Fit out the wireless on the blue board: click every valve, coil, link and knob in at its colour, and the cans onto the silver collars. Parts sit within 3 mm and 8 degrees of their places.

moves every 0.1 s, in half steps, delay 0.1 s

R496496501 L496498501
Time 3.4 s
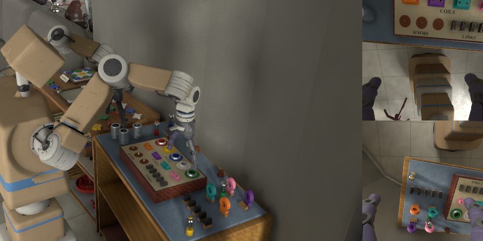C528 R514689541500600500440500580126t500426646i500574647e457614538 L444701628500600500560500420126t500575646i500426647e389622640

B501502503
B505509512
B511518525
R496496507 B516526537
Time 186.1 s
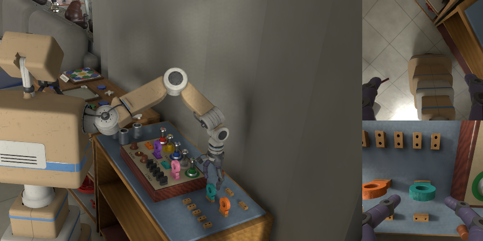C528 R549750588500600500451500587063t500460646i500540647e505647604 L362711673500600500600500495126t500575646i500426647e317633641

R499532497t500505500i500495500
R499522497t500505500i500495500
R498512499t500505500i500495500
Rt500505500i500495500
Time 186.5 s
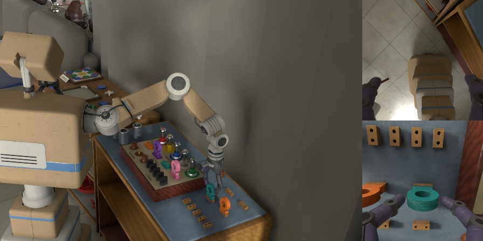C528 R550755588500600500451500587054t500465646i500535647e506651604 L362711673500600500600500495126t500575646i500426647e317633641

Rt500505500i500495500
R499498497t500506500i500495500
Rt500501500i500498500
Rt500512497i500481495
Rt500524491i500464486
Rt500532486i500454478
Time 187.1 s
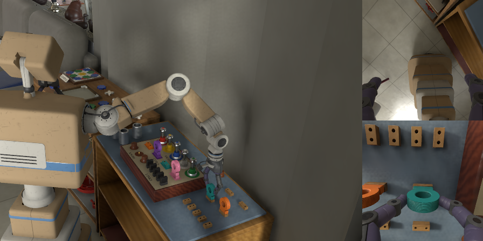C528 R550756588500600500451500587043t500470646i500530646e507651604 L362711673500600500600500495126t500575646i500426647e317633641

R496486499t500531487i500456479
R496468499t500531487i500455478
R496444499
R496420501
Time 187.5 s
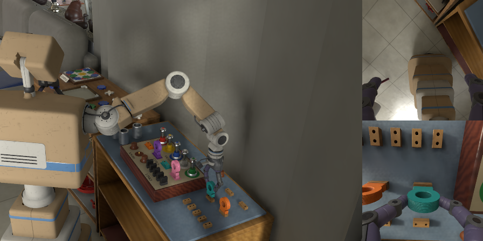C528 R549752588500600500451500587042t500472645i500530646e506649604 L362711673500600500600500495126t500575646i500426647e317633641

R490406505
R479402512
R465410522e453440510
R452420533
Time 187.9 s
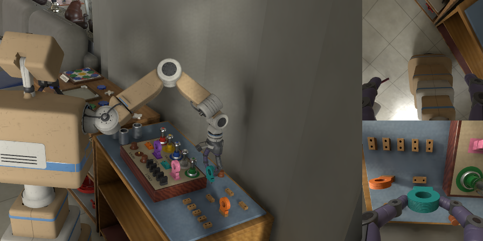C528 R547732591501600500451501587042t500472645i500530646e498638606 L362711673500600500600500495126t500575646i500426647e317633641

R438436543
R427456550
R421472556501500503500
R420482558
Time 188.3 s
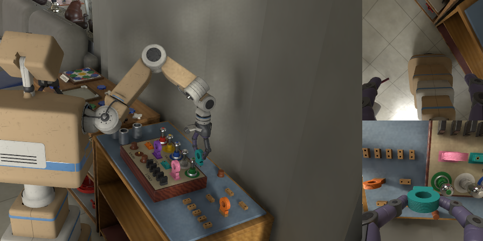C528 R533721601501600500451501587042t500472645i500530646e484627613 L362711673500600500600500495126t500575646i500426647e317633641

R421488556
R421494556
R420502558
R421512556499502502500
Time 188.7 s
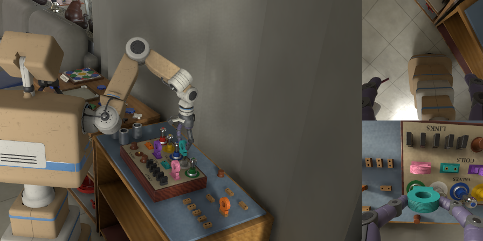C528 R516719614501600500451500587042t500472645i500530646e467624621 L362711673500600500600500495126t500575646i500426647e317633641

R427528550
R440548542
R457558528502500501500
R479552512
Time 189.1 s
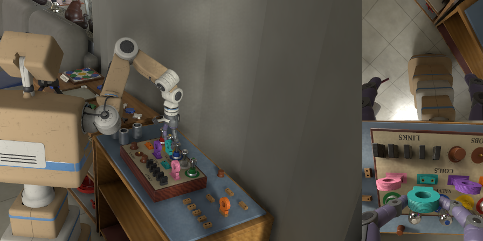C528 R502728625500600499452501588042t500472645i500530646e455627629 L362711673500600500600500495126t500575646i500426647e317633641

R491536503
R496514499
hold
hold
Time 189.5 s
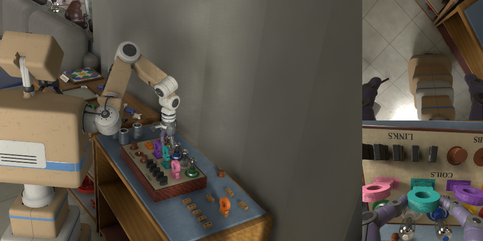C528 R500735626500600500452500588042t500472645i500530646e455632633 L362711673500600500600500495126t500575646i500426647e317633641

hold
R499504497502500501500
R499512497
R499518497
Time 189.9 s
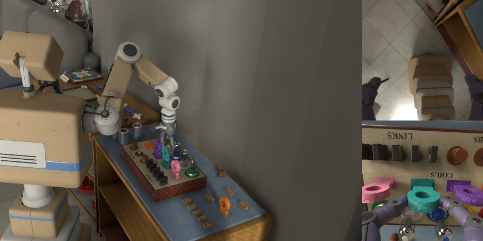C528 R500737626500600501452499588042t500472645i500530646e457633634 L362711673500600500600500495126t500575646i500426647e317633641

R498520499e513514506
R499522497e513514506
R499524497
R499522497
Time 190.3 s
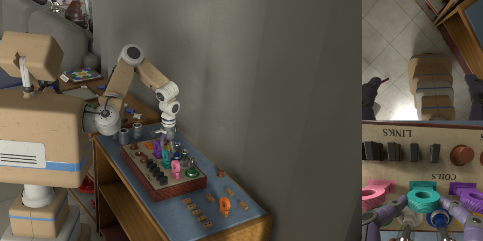C528 R501741626500600501452499588042t500472645i500531646e459635635 L362711673500600500600500495126t500575646i500426647e317633641

R496526499
R496526499
hold
hold
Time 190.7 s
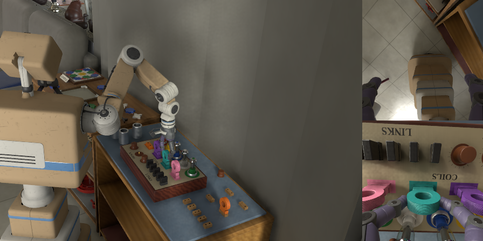C528 R501742626501600501452499588043t500471644i500531645e459637636 L361711673500600500600500495126t500575646i500426647e317633641

hold
R499510497
R499496497
R499494497
R497494497
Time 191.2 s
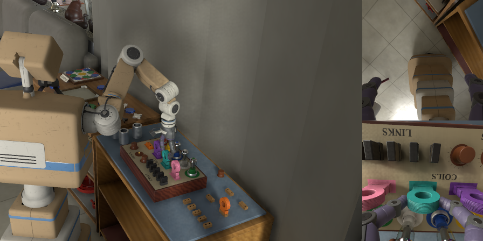C528 R501741626500600501452499588042t500471644i500530645e459636635 L362711674500600500600500495126t500575646i500426647e317633641

R497492497
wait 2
R499496497t500516496i500475493
R499498497t500500499i500499500
R496494499t500498500i500502500
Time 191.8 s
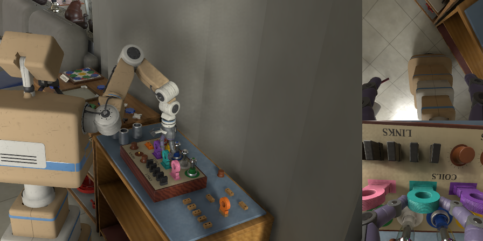C528 R501741626500600501452499588043t500471645i500531646e459636635 L362711673500600500600500495126t500575646i500426647e317633641

R499488497t500496500i500503500
R501466496t500489501i500510500
R505446491t500487501i500512500
R521438473i500508501
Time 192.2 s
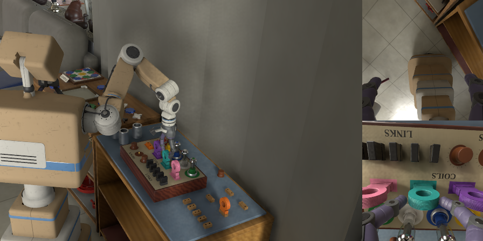C528 R501738626500600501452499588052t500466645i500535646e458634634 L362711673500600500600500495126t500575646i500426647e317633641

R542444455t500496500
R558466443i500501500
R565490435
R568506432e576506472
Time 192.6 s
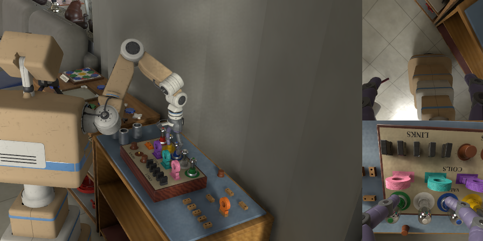C528 R509727618500600501452499588070t500456646i500543647e463628627 L362711673500600500600500495126t500575646i500426647e317633641

R567514431e578512468
R567516431
R567518431499498497500
R566518433
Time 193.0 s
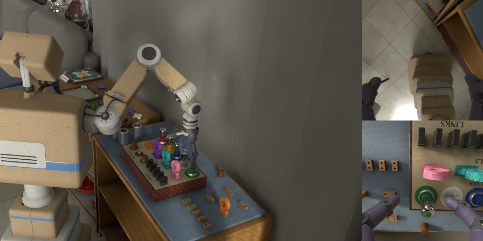C528 R524730603499600501452498588070t500456646i500543646e480630620 L362711673500600500600500495126t500575646i500426647e317633641

R566518433
R566518433
R567518431
R566518433
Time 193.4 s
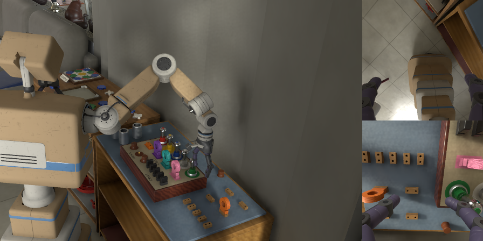C528 R541736587499600501451499587070t500456646i500543646e499638606 L362711673500600500600500495126t500575646i500426647e317633641

R565520435499500497500
R565524435
R562528438
R547530452
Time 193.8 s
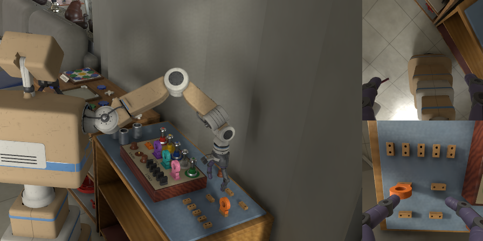C528 R555741573499600500451500587070t500456646i500543646e510647590 L362711673500600500600500495126t500575646i500426647e317633641

R532530466
R516516484
R504502495
hold
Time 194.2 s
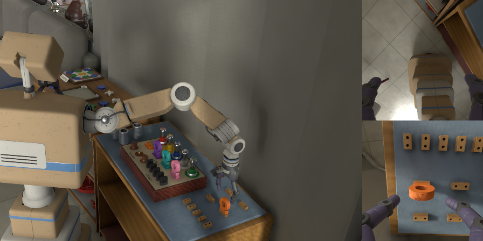C528 R561747567499600500451500587070t500456646i500543646e513652585 L362711673500600500600500495126t500575646i500426647e317633641

hold
R499516497t500505500i500495500
R499534497500498500500
R499536497t500505500i500495500
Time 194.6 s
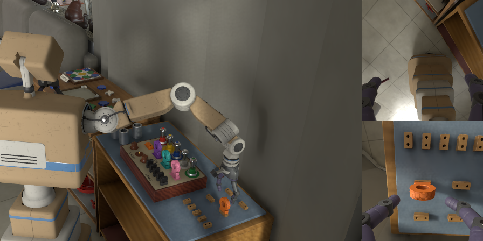C528 R562750567500600500451500587066t500459646i500541646e513655584 L362711673500600500600500495126t500575646i500426647e317633641

R498528499t500505500i500495500
R498516499t500505500i500495500
R498508499t500505500i500495500
Rt500504500i500495500
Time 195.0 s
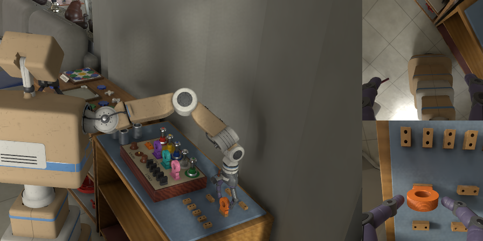C528 R562755567500600500450500587056t500464646i500536646e514657584 L362711673500600500600500495126t500575646i500426647e317633641

Rt500504500i500495500
Rt500504500i500495500
Rt500501500i500499500
Rt500511498i500483496
Rt500523493i500467488
R496494499t500531488i500456479
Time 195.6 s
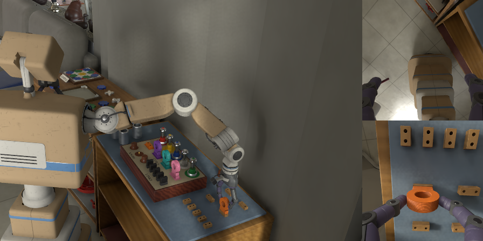C528 R562756567500600500450500587045t500469646i500531646e514658584 L362711673500600500600500495126t500575646i500426647e317633641

R496478499
R498456499t500532487i500456479
R496430499
R493410502
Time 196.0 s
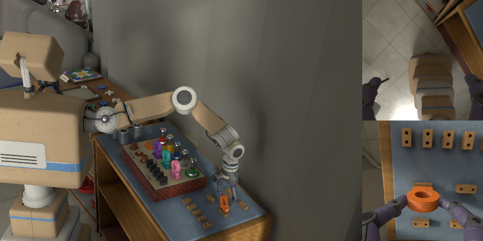C528 R562750567500600500450500587042t500471645i500530646e513653585 L362711673500600500600500495126t500575646i500426647e317633641

R486400512
R475402524
R462412540
R451430553
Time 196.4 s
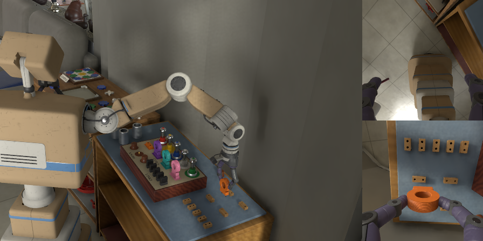C528 R559732570501600500450500587042t500471645i500530646e508642588 L362711673500600500600500495126t500575646i500426647e317633641

R441452565
R435468571
R431478576
R428484578501502503500
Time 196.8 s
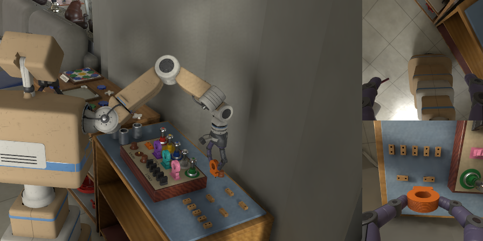C528 R546720586501600500450501587042t500471645i500530646e492631606 L362711673500600500600500495126t500575646i500426647e317633641

R431488576
R431488576
R431486576
R431486576
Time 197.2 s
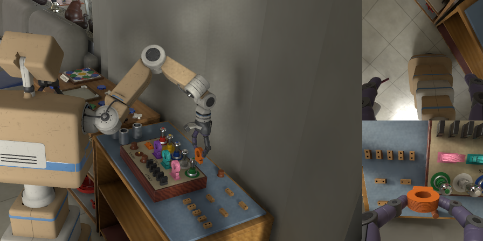C528 R531718603500600500451500587042t500471645i500530646e477627619 L362711673500600500600500495126t500575646i500426647e317633641

R431486576
R431486576
R431486576
R431486576
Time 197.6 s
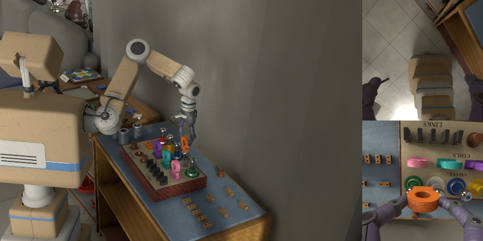C528 R518716619500600500451500587042t500471645i500530646e465626624 L362711673500600500600500495126t500575646i500426647e317633641

R431486576
R431486576
R433486575
R433490575
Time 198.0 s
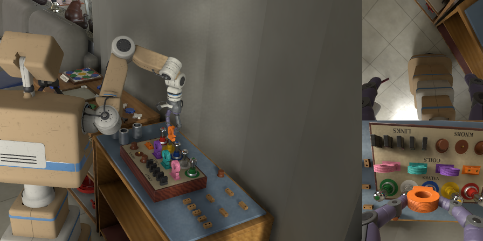C528 R504714636500600500451500587042t500471645i500530646e450626628 L362711673500600500600500495126t500575646i500426647e317633641

R431498576
R434508573
R435524571
R441542565
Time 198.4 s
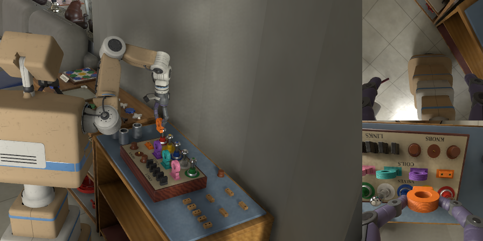C528 R489714653500600500451500587042t500471645i500530646e440627630 L362711673500600500600500495126t500575646i500426647e317633641

R455562548
R470574532502502501500
R484568516
R494548504
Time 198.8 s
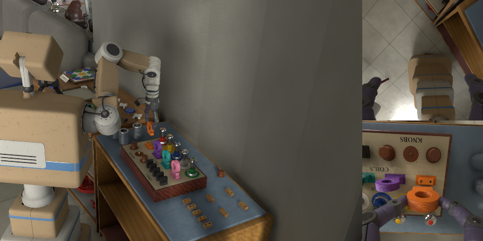C528 R479728665500600499452500588042t500471645i500530646e437635636 L362711674500600500600500495126t500575646i500426647e317633641

R496526499
hold
hold
hold
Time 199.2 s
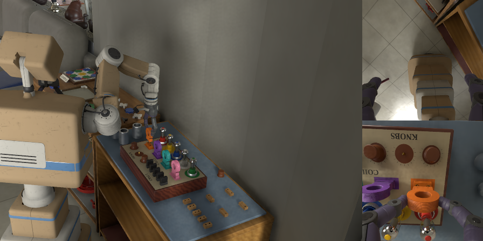C528 R479735666500600500452500588042t500471645i500530646e437640639 L362711673500600500600500495126t500575646i500426647e317633641

hold
R499504497
R499512497
R499518497e511508506
R498520499e510512508
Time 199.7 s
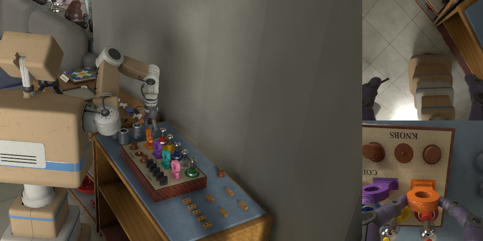C528 R479738666500600500452500588042t500471645i500530646e437641639 L362711674500600500600500495126t500575646i500426647e317633641

R497522497
R497524497
R499522497
R499526497
